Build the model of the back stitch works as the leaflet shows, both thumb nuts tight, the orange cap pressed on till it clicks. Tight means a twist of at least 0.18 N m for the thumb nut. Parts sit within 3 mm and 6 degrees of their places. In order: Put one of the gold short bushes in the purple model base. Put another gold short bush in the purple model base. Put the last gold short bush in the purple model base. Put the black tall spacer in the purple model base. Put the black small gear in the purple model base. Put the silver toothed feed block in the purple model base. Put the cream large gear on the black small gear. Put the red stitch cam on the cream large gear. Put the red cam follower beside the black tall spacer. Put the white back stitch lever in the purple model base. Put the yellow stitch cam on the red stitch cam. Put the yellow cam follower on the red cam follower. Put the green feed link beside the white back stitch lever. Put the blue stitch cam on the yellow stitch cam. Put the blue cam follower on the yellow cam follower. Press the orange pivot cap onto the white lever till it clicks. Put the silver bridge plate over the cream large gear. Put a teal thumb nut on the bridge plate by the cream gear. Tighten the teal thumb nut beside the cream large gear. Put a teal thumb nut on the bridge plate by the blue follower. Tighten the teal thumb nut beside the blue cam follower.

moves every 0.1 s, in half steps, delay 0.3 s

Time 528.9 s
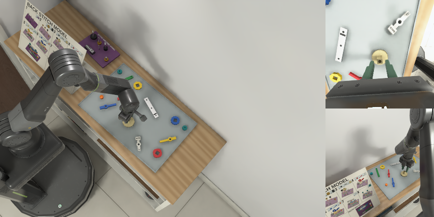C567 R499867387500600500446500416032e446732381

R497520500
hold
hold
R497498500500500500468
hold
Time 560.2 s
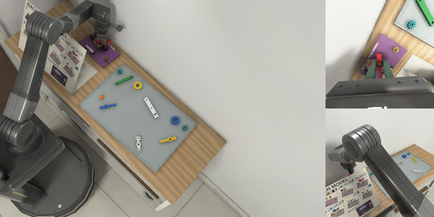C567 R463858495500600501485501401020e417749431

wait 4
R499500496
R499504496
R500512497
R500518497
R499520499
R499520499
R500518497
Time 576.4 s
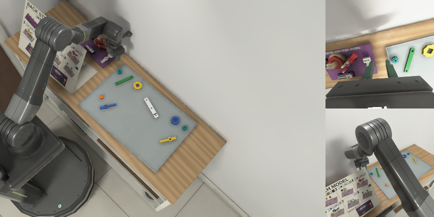C567 R480865472500600500563500422034e427747424

R567508425500518500500
R566508427499518499500
R561510431499518499500
R555514439500516500500
R542520454500512500500
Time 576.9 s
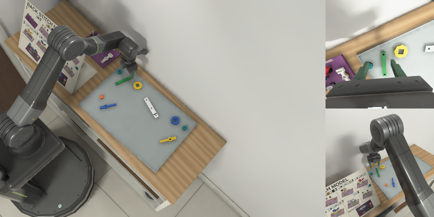C567 R498867452500600500548501412063e439747415

R525524469499508499500
R511520485
R502512496501502499500
R499504499
hold
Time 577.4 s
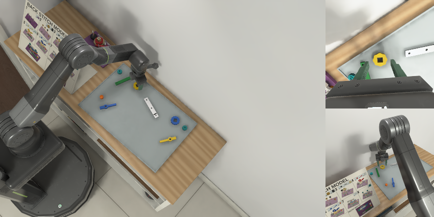C567 R510872439500600500538500407063e448750409

hold
hold
hold
R499498501
R497498503
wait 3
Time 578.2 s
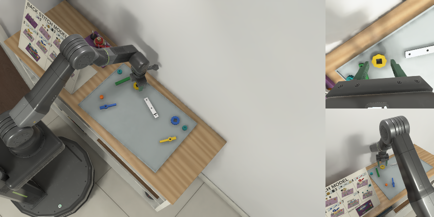C567 R510874439500600500537500407063e449751409

R497510500
R497520500
R497524500
R497520500
R497512500
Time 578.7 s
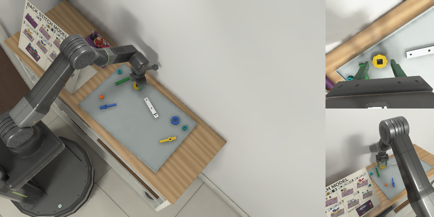C567 R509875440500600500537500407063e449752410

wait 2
R499498499500500500460
R499498499500500500460
R499498499500500500460
hold
R499498499500500500490
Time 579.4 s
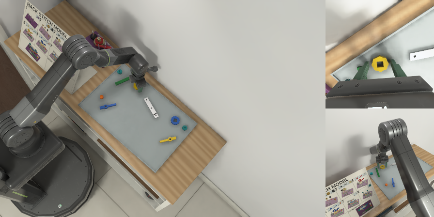C567 R509879440500600500537500407063e450754411

R499498499500500500490
R497498500500500500490
hold
hold
hold
hold
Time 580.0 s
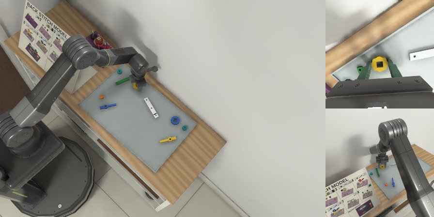C567 R509879440500600500537500407048e450754411

hold
R499486501
R493470507500498500500
R475456526500494500500
R457452545500490500500
R441458562499488499500
R433466572500486500500
R430470578500486500500
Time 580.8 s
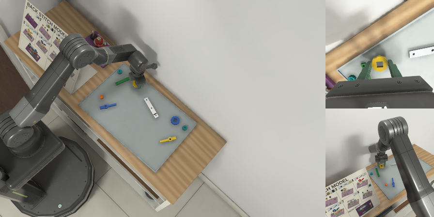C567 R507874442500600500539500408048e447751411

R429470576500486500500
R427472577500488500500
R428472579501488501500
R428472579501486501500
R429472576501486501500
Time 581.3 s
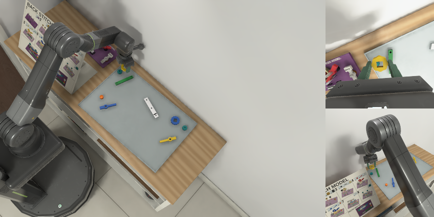C567 R490864462500600500551499414048e434746418

R429472576500486500500
R430474578500486500500
R429478576500488500500
R432482573501488501500
R439500564501488501500
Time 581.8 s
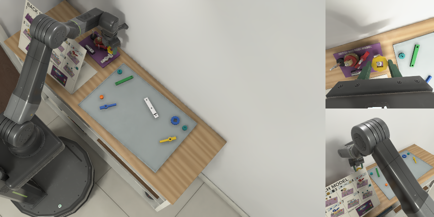C567 R471857484500600500561500421048e421745426

R452522552501490501500
R472532531501492499500
R490530509
R499516499
R502504496501500501500
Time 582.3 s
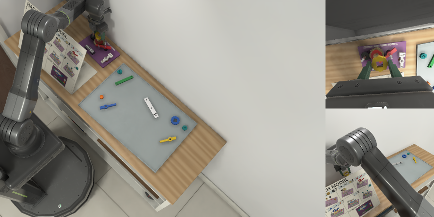C567 R454856503500600500569500428048e412750435

R500498497
hold
hold
hold
R502498496
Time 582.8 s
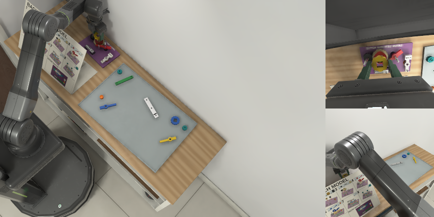C567 R453860504500600500571500429048e412753437

hold
R502498496
hold
hold
hold
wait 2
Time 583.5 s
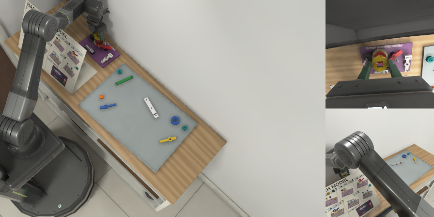C567 R453860504500600500571500429048e412753436

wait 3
R500500497
R500504497500498500500
R500512497
R500518497
R500520497
R500518497
R500512497
hold
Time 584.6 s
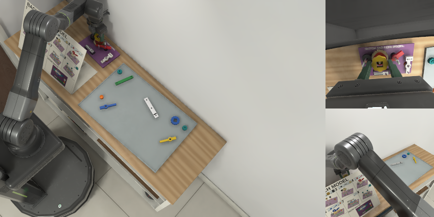C567 R453864504500600500571500430048e412754437

hold
hold
R500506497
R500514497
R500518497
R500514497500500500510
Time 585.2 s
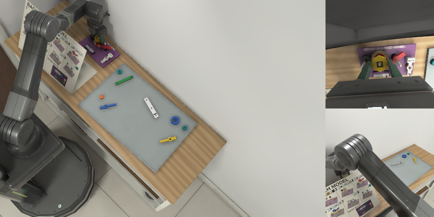C567 R453866504500600500571500430048e412756438

R500506497500500500509
R500500497
hold
hold
hold
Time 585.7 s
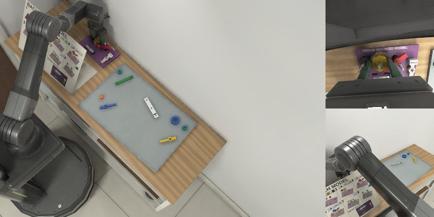C567 R453870504500600500571500430057e413758439

R500484497
R500466497
R505440490500504500500
R512424481500506500479
R527428459500508500500
R544446438500508500500
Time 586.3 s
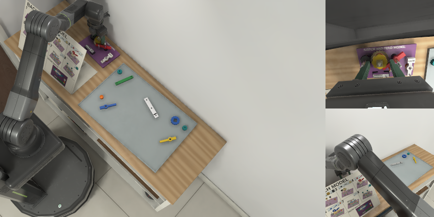C567 R453865504500600500571500430057e412756438

R557472420500508500500
R563494412500508500500
R564506409500510500500
R565510408500510500500
R565510408500510500500
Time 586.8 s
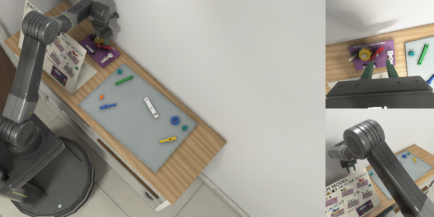C567 R464852489500600500566500424036e416744428

R565510408500508500500
R565510408499508499500
R565512408499510499500
R564510409500510500500
R564510409500508500500
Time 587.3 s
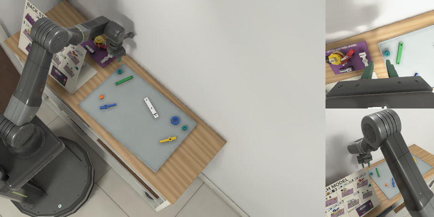C567 R481855464500600501559501419036e426739417

R564510409499508499500
R565510411499510499500
R565510411500510500500
R565512408500510500500
R564512409499508499500
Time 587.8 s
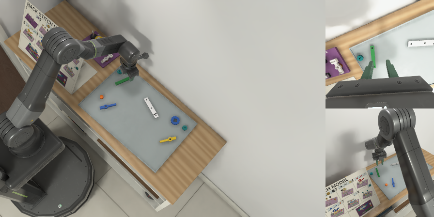C567 R499858440500600500552500414036e437738406

R564510409499508499500
R564510409500510500500
R564510409500510500500
R562510411499508499500
R563510412499508499500
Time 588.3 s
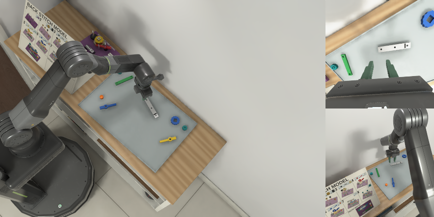C567 R517862415500600500544500410036e449741395

R562512411499510499500
R564510409500510500500
R562510411500510500500
R562510411499508499500
R560512415499508499500
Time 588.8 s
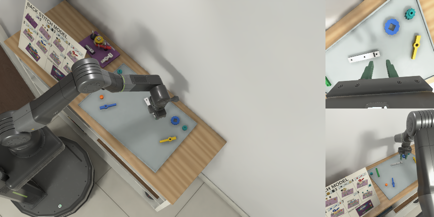C567 R535865390500600500536500407036e462748383

R554516423499508499500
R541524441500506500500
R526528460501506499500
R512522481
R502510493499500499500
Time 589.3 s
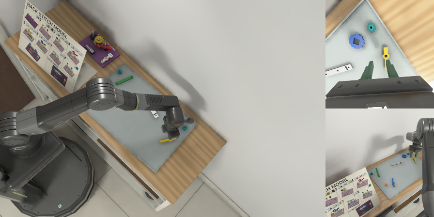C567 R551869368499600500529500404036e473759370

R497502500
hold
hold
hold
hold
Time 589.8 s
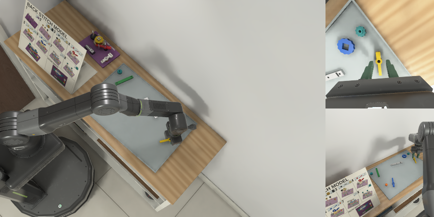C567 R554874364500600500527500404036e476764368

R496498501
R494498503
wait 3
R496508501
R497520503
R497524503
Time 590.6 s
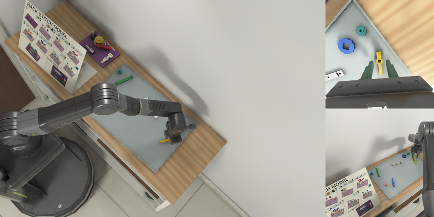C567 R554874364500600500527500404036e476764368

R497520500
R497510500
hold
R497498500
R497498500500498500464
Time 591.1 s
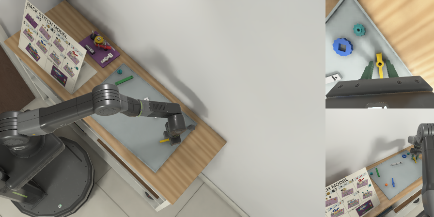C567 R553879365500600500527500404036e477766368

hold
hold
hold
hold
hold
hold
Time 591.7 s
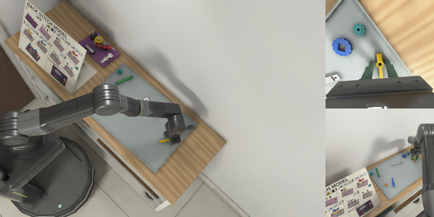C567 R553879365500600500528500404024e478767368

hold
R496484501
R491472508500502500500
R476460530500504500500
R461458552500506500500
R447466570500508500500
R440476579500508500500
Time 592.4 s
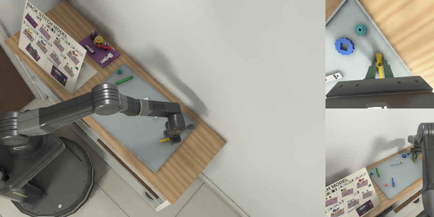C567 R553876365500600500527500404020e477765369

R437482585500508500500
R435484586500508500500
R435486586500508500500
R438486586500508500500
R437486585501510501500
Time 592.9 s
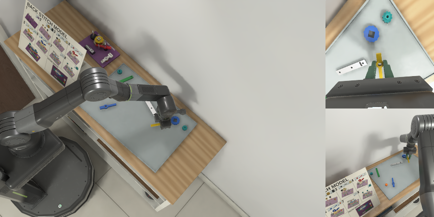C567 R540869384500600500521500402020e467753379

R435486586503510500500
R435486586500508500500
R437484588500508500500
R437486588500508500500
R435486586501508501500
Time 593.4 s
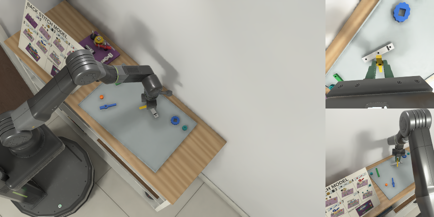C567 R523866408500600500512500401020e456745391

R437486585501508501500
R437486585500508500500
R435486586500508500500
R435486586500508500500
R437486585503508500500
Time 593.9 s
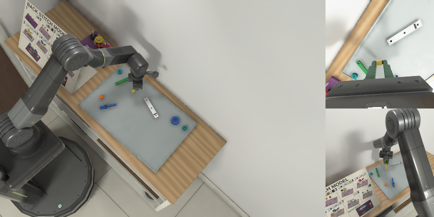C567 R506862432500600500504500400020e444741403

R437486585503508500500
R438486586500508500500
R438486586500508500500
R438488584501508501500
R438486584501508501500
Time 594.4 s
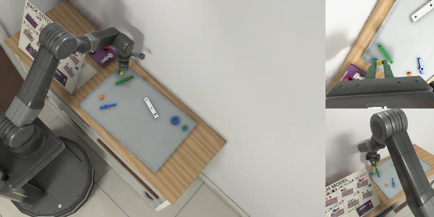C567 R489859456500600500497500400020e432740413

R438488584500510500500
R438490584500508500500
R443496577503508500500
R452502566503506500500
R468512542500504500500
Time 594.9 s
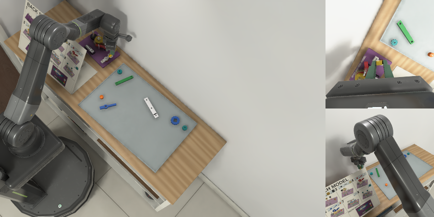C567 R473855480500600499488499401020e422743424

R485520519
R497516511
hold
hold
R497498503
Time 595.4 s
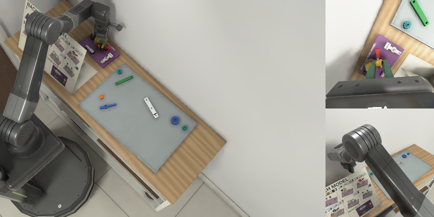C567 R462857493500600497483497401020e417749431

R494488497
R494476497
R499462496
R505448485
R513438472
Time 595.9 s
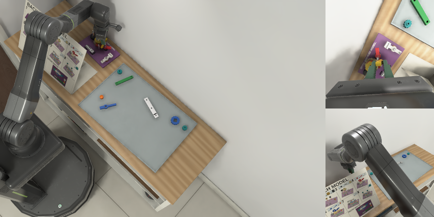C567 R461856493500600499483499401020e416748431

R525458445
R538486420
R544506406
R545514402
R545518402500500500500
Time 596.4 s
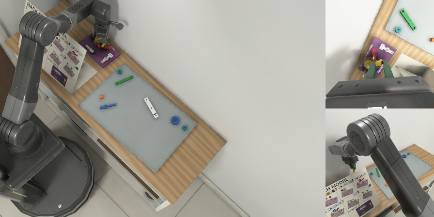C567 R465845485500600500484500401020e416739423

R547518403
R547518403
R545518404
R544518403
R544518403
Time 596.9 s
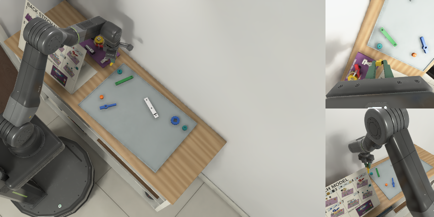C567 R478849459500600500484500401020e423733412

R545518404
R545520407
R541524414
R535526425
R521524449
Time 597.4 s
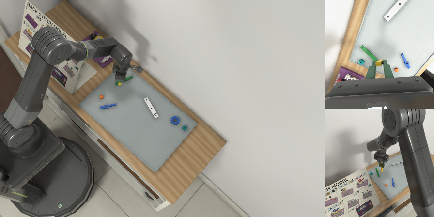C567 R490855433500600500484500401020e431731401

R510520472
R503512489
hold
hold
hold
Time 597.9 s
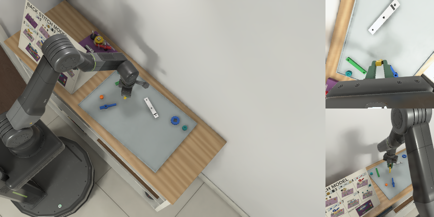C567 R497861418500600500484500401020e439733396

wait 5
R489502502
R479508503
R473512503
R473512503
R480512502
